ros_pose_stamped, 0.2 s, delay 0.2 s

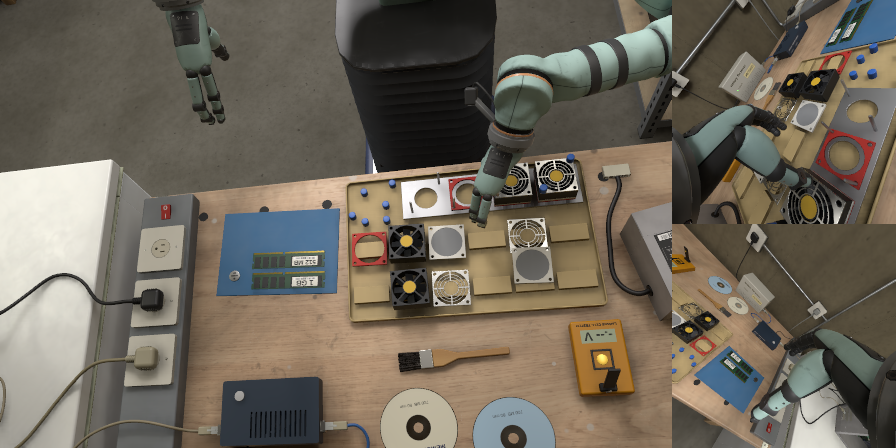R 446 -233 1245, 0 0 -100, 100 0 0, 81, tips 13 -10 103, 18 89 104, 3 90 105. L 498 116 956, -1 -3 -100, -92 38 0, 69, tips 12 2 105, 18 -79 105, 3 -80 105. Camera 932 75 1900, -38 -20 -90, -3 98 -20
right_pose: {position: {x: 0.4461, y: -0.2328, z: 1.2452}, orientation: {x: -0.707, y: -0.707, z: 0.001, w: 0.001}}
right_gripper: {position: 0.0806}
right_thumb: {thumb_x: 0.0126, thumb_y: -0.0103, thumb_z: 0.1033}
right_index: {index_x: 0.0178, index_y: 0.0890, index_z: 0.1043}
right_middle: {middle_x: 0.0034, middle_y: 0.0896, middle_z: 0.1053}
left_pose: {position: {x: 0.4982, y: 0.1161, z: 0.9559}, orientation: {x: 0.556, y: -0.831, z: 0.008, w: 0.010}}
left_gripper: {position: 0.0686}
left_thumb: {thumb_x: 0.0125, thumb_y: 0.0017, thumb_z: 0.1045}
left_index: {index_x: 0.0178, index_y: -0.0795, index_z: 0.1053}
left_middle: {middle_x: 0.0030, middle_y: -0.0796, middle_z: 0.1050}

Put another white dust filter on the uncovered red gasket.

right_pose: {position: {x: 0.4462, y: -0.2329, z: 1.2451}, orientation: {x: -0.707, y: -0.707, z: 0.001, w: 0.001}}
left_pose: {position: {x: 0.5209, y: 0.1319, z: 0.9554}, orientation: {x: 0.427, y: -0.904, z: 0.011, w: 0.015}}
left_gripper: {position: 0.0675}
left_thumb: {thumb_x: 0.0125, thumb_y: 0.0007, thumb_z: 0.1045}
left_index: {index_x: 0.0178, index_y: -0.0793, index_z: 0.1053}
left_middle: {middle_x: 0.0030, middle_y: -0.0794, middle_z: 0.1050}
